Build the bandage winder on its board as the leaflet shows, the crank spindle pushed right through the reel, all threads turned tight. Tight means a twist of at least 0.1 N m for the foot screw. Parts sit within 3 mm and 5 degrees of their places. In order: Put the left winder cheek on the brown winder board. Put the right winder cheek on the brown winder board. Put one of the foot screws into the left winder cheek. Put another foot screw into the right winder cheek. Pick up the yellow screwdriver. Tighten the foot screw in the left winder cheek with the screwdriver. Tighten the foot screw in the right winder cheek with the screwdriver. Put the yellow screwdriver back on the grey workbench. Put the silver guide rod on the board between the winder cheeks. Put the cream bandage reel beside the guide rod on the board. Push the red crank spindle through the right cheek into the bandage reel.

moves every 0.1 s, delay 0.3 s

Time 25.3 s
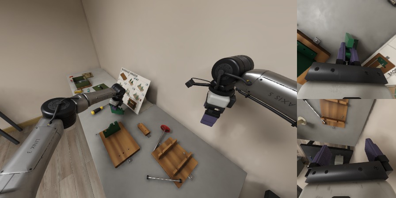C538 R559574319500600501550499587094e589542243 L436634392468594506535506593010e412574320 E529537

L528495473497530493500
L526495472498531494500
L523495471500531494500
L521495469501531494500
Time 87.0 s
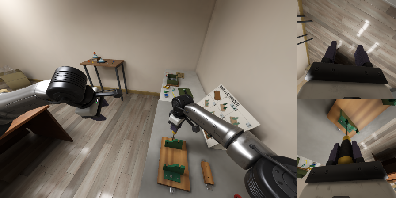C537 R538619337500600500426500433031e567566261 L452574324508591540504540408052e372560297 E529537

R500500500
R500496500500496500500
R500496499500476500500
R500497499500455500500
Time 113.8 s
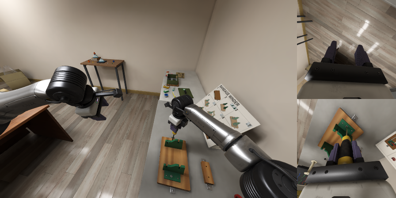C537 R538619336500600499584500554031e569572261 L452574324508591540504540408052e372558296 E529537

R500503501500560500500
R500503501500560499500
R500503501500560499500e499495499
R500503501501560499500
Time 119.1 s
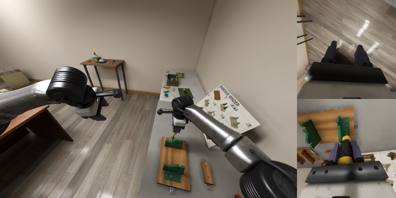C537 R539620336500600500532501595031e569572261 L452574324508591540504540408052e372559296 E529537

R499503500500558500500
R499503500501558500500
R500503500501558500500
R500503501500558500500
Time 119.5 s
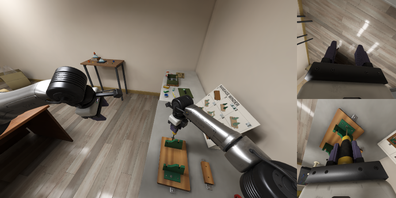C537 R538620336500600499591501541031e569572261 L452574324508591540504540408052e371559296 E529537

R500503501500554500500
R499503500501535499500
R500503500501514499500
hold
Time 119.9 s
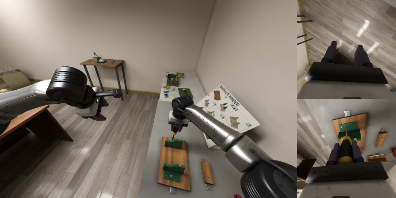C537 R538620336499600499595501470031e569572261 L452574324508591540504540408052e371559296 E529537

hold
hold
R500502500501505500500
R500502500501525500500
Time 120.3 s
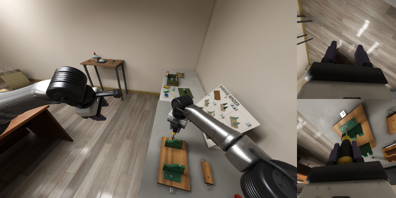C537 R538620337499600499582500443031e569571261 L452574324508591540504540408052e371559296 E529537

R500502501500543500500e498496501
R500502501500535500500
R500502501500516499500
hold
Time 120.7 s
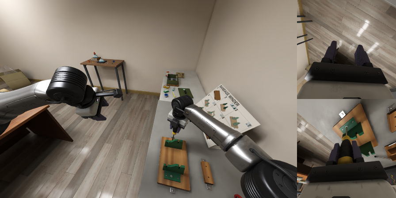C537 R538620336499600500573500432031e569571261 L452574324508591540504540408052e371559296 E529537

hold
hold
R501502500501506500500
R501502500501526500500
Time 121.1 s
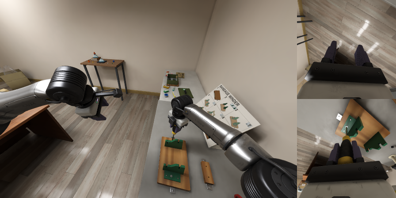C537 R538620337500600499550500413031e568570261 L452574324508591540504540408052e372558296 E529537

R501502501501545500500
R501502501500537500500
hold
hold
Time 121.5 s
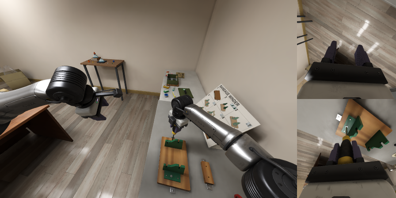C537 R538620337499600500538500407031e568570261 L452574324508591540504540408052e372558296 E529537

hold
R500501500501499499500
R500499500501495499500
R501494500500493500500
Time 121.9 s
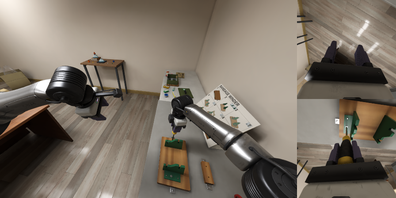C537 R538620337499600500509500400031e568569261 L452574324508591540504540408052e372559296 E529537

R501486500500494500500
R501474501500499500500
R500465500500503500500
R499457500500505500500
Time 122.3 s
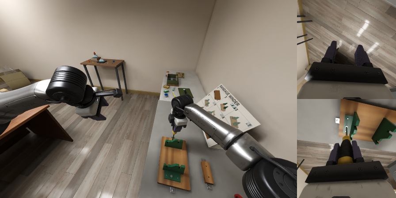C537 R538617337500600500516500401031e568568261 L452574324508591540504540408052e372558297 E529537

R498457499
R495468498500494500500
R492483495500483500500
R489494493500473500500
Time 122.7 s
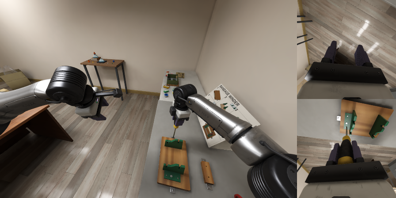C537 R538601337500600500512500401031e566559260 L452574324508591540504540408052e372558297 E529537

R487498492500467500500
R485499491500461500500
R482499490500455500500
R480499489500449500500
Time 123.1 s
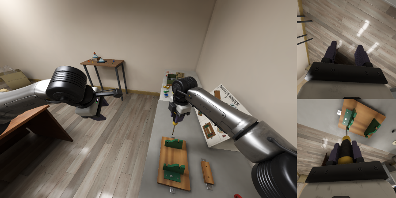C537 R534596334500600500545500411031e567557260 L452574324508591540504540408052e372558297 E529537

R479499487500445500500
R482498486500443500500
R485498486500442500500
R488499485499442500500
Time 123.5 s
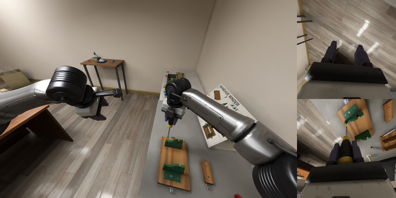C537 R527596330500600500588500453031e567557259 L452574324508591540504540408052e372558297 E529537

R489499484499442500500
R490498484500442500500
R491498484500442500500
R493498484500442500500
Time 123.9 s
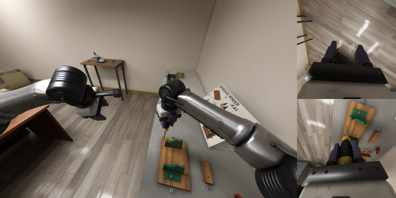C537 R520595324500600500594500534031e569558259 L452574324508591540504540408052e372558297 E529537

R495499484499442500500
R499499483499442500500
R502498482500442500500
R503498482500442500500
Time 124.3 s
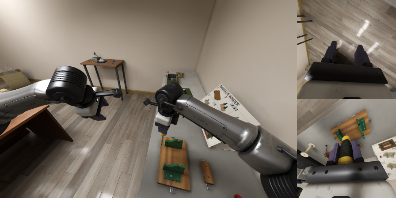C537 R517594317500600500538500593031e572559258 L452574324508591540504540408052e372558296 E529537

R503498482499442500500
R505499481499442500500
R507499481500442500500
R510498481500442500500
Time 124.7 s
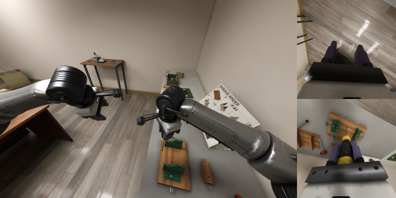C537 R518594310500600500456500590031e577560256 L452574324508591540504540408052e371558297 E529537

R513498480500443500500e520494487
R514498481499446500500e519489486
R514498482500451500500
R512499485500457500500
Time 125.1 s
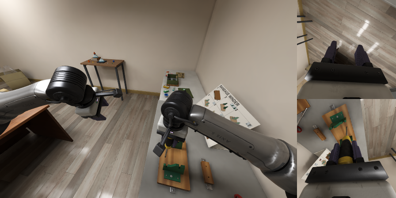C537 R521593302500600501404500527031e583563253 L452574324508591540504540408052e371558297 E529537

R510500487500462500500
R508504489499469499500
R506510491500475499500
R505524495500484500500
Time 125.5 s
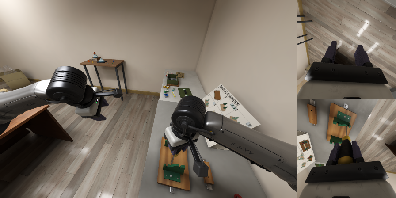C537 R527593294500600501411500455031e592562247 L452574324508591540504540408052e371559297 E529537

R503537497500491500500
R501537498500496500500
R500529499
R500515500
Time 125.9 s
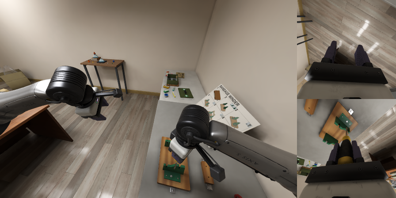C537 R529602291500600500426500433031e596569245 L452574324508591540504540408052e372559296 E529537

R500505501
R500500501
hold
R500501500
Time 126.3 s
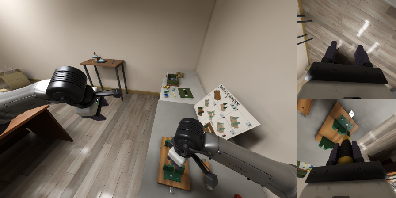C537 R529610291500600501426501432031e596573245 L452574324508591540504540408052e372558297 E529537

R500507500
R499514501
R499517501
R499515501
R500513500
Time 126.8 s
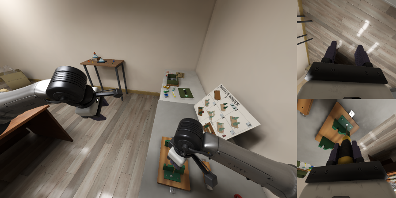C537 R529611291500600501426501432031e596574245 L452574324508591540504540408052e372558297 E529537

R500510500499504500500
R501506500499524500500
R501506499500545500500
R501506498500557500500
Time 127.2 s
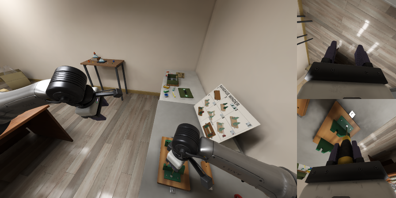C537 R529618291500600501426501433031e596578246 L452574324508591540504540408052e372558297 E529537

R501505499501560500500
R501505500500560500500e500500500
R501505499500560500500
R500505499501560500500
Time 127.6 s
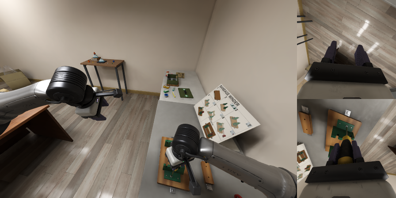C537 R529618291500600500401500490030e596578245 L452574324508591540504540408052e371559296 E529537

R500505498501560500500
R500505499501560500500
R500505499501560500500
R500505499501560500500
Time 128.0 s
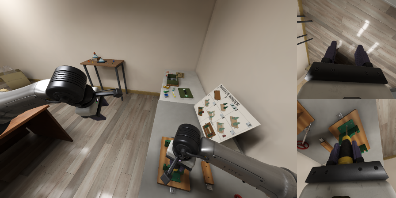C537 R529618291500600500420500560030e597577245 L452574324508591540504540408052e371558296 E529537

R499505499501560500500
R499505500501560500500
R499505500501560499500
R499505500501560499500
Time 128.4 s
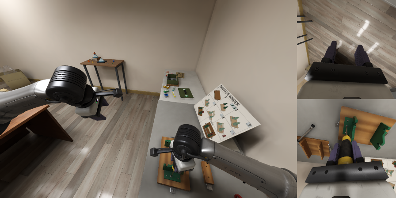C537 R529618290500600499493501600030e597578245 L452574324508591540504540408052e372558296 E529537

R499505500501560499500
R499505500501560499500
R499505500501560499500
R499505500501560500500e500499500
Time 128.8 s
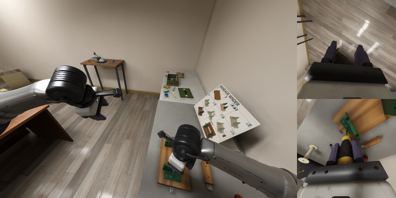C537 R529618290500600499571501571030e597578245 L452574324508591540504540408052e372558296 E529537

R499505500501560500500
R499505500500560500500
R499505501500560500500
R499505501500560500500
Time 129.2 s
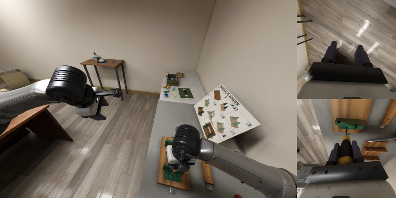C537 R529618290500600499600500493030e596578245 L452574324508591540504540408052e372558296 E529537

R500505501501560500500
R500505501501560500500
R500505501501556500500
R500505501501536500500
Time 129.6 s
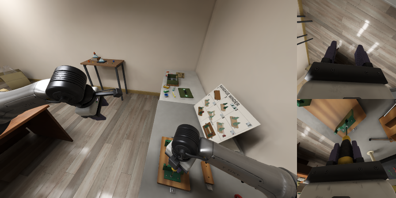C537 R528618291500600499560500420030e596578245 L452574324508591540504540408052e372558296 E529537

R500505500501515500500
hold
hold
R500501500
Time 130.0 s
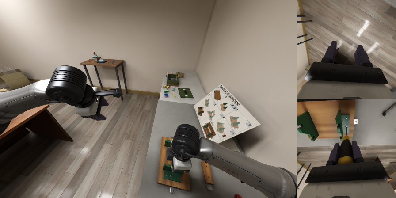C537 R528618291500600499492499400030e596578245 L452574324508591540504540408052e372558296 E529537

R500497500500496500500
R500496500500476500500
R500497500500455500500
R500499499501444500500
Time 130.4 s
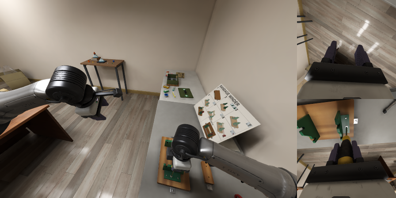C537 R528618291500600500490500400030e596578245 L452574324508591540504540408052e372558296 E529537

R500500499501441500500
R500500499500440500500
R500500499500441500500
R501499499500441500500
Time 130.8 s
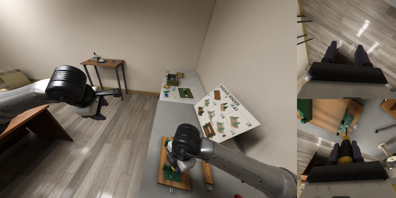C537 R528617290500600500560500420030e596578245 L452573324508591540504540408052e372558297 E529537

R501500499500440500500
R501500500500440500500
R501500500500441500500
R501499500500441500500
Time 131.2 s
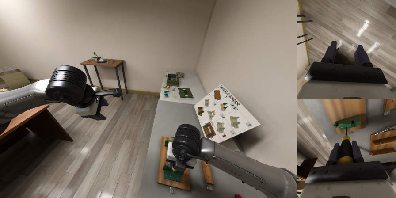C537 R529617290500600500600500494030e597578245 L452573324508591540504540408052e372558297 E529537

R501500500500440500500
R501500501500441500500
R501500501500441500500
R501500501500441500500
